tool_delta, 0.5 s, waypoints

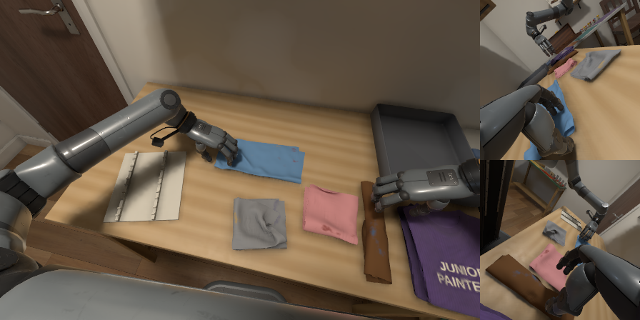R 356 469 195, 1 100 1, -97 1 24, 60, tips 17 9 124, 27 84 125, 6 85 125, -16 85 121. L -64 553 391, 21 98 -5, -95 21 22, 54, tips 17 -12 123, 27 -82 124, 6 -82 124, -16 -82 121. Base. Head 8 55. Camera 580, 0 82 57, 100 0 0

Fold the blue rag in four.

R500500500500500500499t500500500i500500500m500500500r500500500 L497508485495500500501t500500500i500499500m500500500r500500500
